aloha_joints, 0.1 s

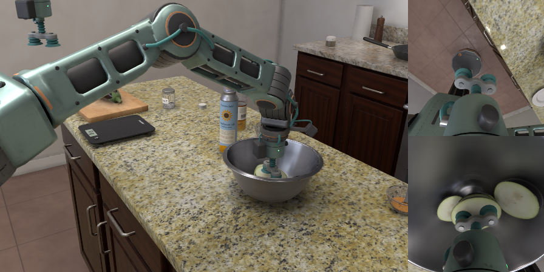R joints 111 20 -32 59 -34 -47 50, 610 -545 47, 0 -1 -100, -80 -59 0, 0. L joints 152 -8 57 82 53 -66 5, 455 -52 363, 0 0 -100, 0 -100 0, 40. Torso joints 727. Camera -265 -697 540, 86 32 -40, 35 -94 0
[2.657, -0.145, 0.993, 1.438, 0.923, -1.158, 0.083, 1.00, 1.943, 0.350, -0.557, 1.038, -0.593, -0.813, 0.866, 0.00, 0.727]

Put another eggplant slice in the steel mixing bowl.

[2.658, -0.144, 0.993, 1.438, 0.924, -1.158, 0.083, 1.00, 1.935, 0.351, -0.554, 1.037, -0.590, -0.805, 0.864, 0.00, 0.727]
